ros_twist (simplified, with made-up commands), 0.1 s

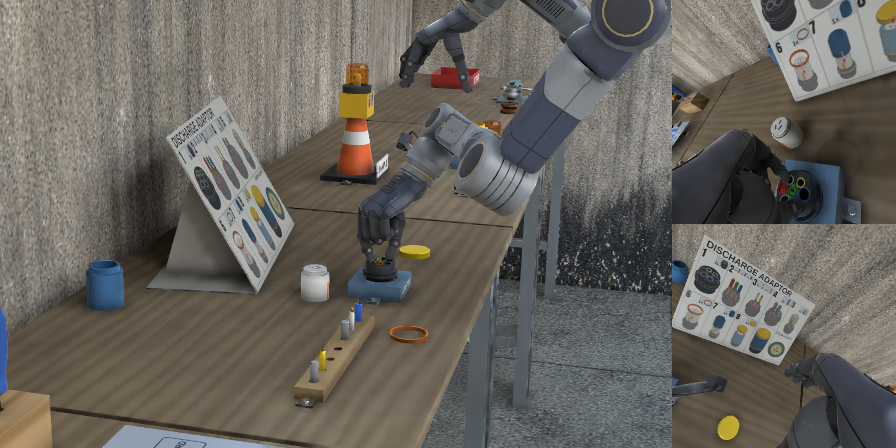R 494 -164 1191, 0 0 -100, 100 0 0, 96, tips 15 -12 123, 21 106 124, 4 106 125, -13 107 122, -28 104 102. L 508 39 929, 0 1 -100, -64 -76 0, 10, tips 15 -29 124, 16 -63 126, 7 -44 67, -10 -41 61, -22 -40 55. Base. Camera -190 1706 1494, 41 -87 -27, -90 -43 1

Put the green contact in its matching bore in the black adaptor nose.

right_twist: {linear: {x: 0.000, y: 0.000, z: 0.000}, angular: {x: 0.00, y: 0.00, z: 0.00}}
right_gripper: {position: 0.096}
right_thumb: {thumb_x: 0.000, thumb_y: 0.000, thumb_z: 0.000}
right_index: {index_x: 0.000, index_y: 0.000, index_z: 0.000}
right_middle: {middle_x: 0.000, middle_y: 0.000, middle_z: 0.000}
right_ring: {ring_x: 0.000, ring_y: 0.000, ring_z: 0.000}
right_little: {little_x: 0.000, little_y: 0.000, little_z: 0.000}
left_twist: {linear: {x: 0.000, y: 0.000, z: 0.000}, angular: {x: 0.00, y: 0.00, z: 0.00}}
left_gripper: {position: 0.010}
left_thumb: {thumb_x: 0.000, thumb_y: 0.000, thumb_z: 0.000}
left_index: {index_x: 0.000, index_y: 0.000, index_z: 0.000}
left_middle: {middle_x: 0.000, middle_y: 0.000, middle_z: 0.021}
left_ring: {ring_x: 0.000, ring_y: 0.013, ring_z: -0.006}
left_little: {little_x: 0.000, little_y: 0.000, little_z: 0.000}
cmd_vel: {linear: {x: 0.000, y: 0.000}, angular: {z: 0.00}}
